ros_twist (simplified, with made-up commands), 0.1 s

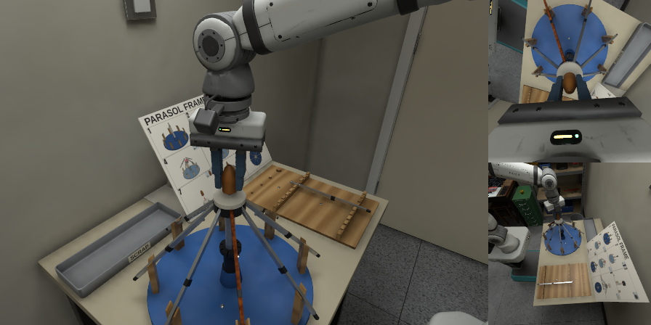R 509 97 250, 0 0 -100, 85 52 0, 25. Base. Camera 208 404 537, 57 -65 -50, -75 -66 1

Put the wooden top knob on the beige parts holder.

twist: {linear: {x: -0.001, y: 0.000, z: 0.027}, angular: {x: 0.00, y: 0.00, z: 0.00}}
gripper: {position: 0.012}
cmd_vel: {linear: {x: 0.000, y: 0.000}, angular: {z: 0.00}}
